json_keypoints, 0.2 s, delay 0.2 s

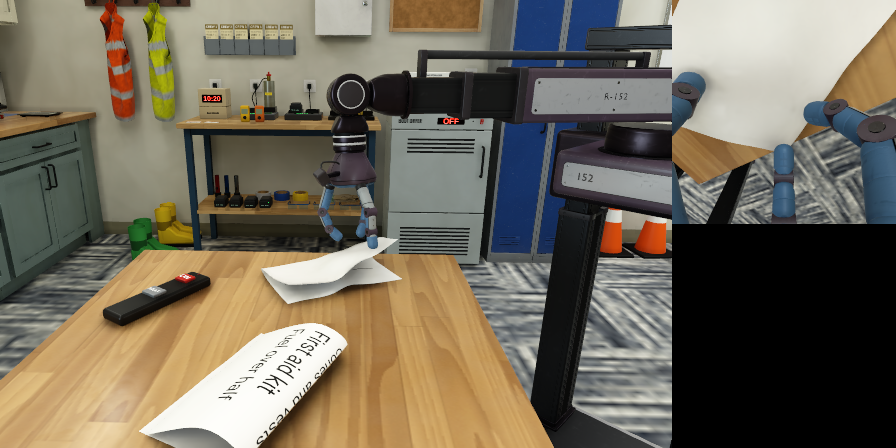R 534 -319 960, 3 10 -99, -29 -95 -10, 68, tips 0 -73 147, 23 13 147, -23 13 147. Camera 1148 289 1260, -65 -69 -31, -73 68 1
{"arm": {"points": [530.2, -330.8, 1079.6, 546.9, -276.8, 964.9, 520.8, -360.8, 955.6], "thumb": [0.0, -73.3, 146.8], "index": [23.1, 13.2, 146.6], "middle": [-23.4, 13.3, 146.8]}}

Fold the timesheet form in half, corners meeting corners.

{"arm": {"points": [538.5, -330.9, 1079.5, 554.8, -276.7, 964.8, 529.5, -360.9, 955.5], "thumb": [0.0, -72.7, 147.0], "index": [23.4, 13.0, 146.7], "middle": [-23.1, 13.0, 146.7]}}
